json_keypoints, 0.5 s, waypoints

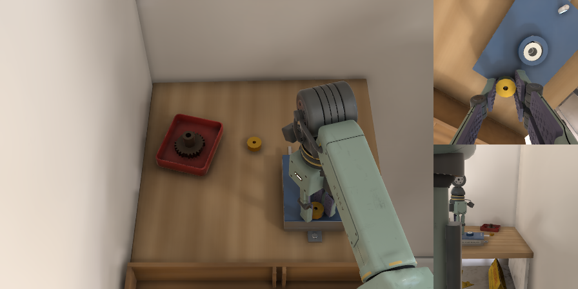R 600 -92 60, 0 0 -100, -82 -57 0, 25. Camera 691 514 992, 7 -62 -78, -100 -3 -6
{"arm": {"points": [599.8, -92.5, 180.5, 618.7, -79.5, 60.5, 581.5, -105.1, 60.4]}}

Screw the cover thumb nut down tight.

{"arm": {"points": [599.9, -92.2, 180.5, 608.4, -98.0, 60.5, 591.9, -86.7, 60.5]}}
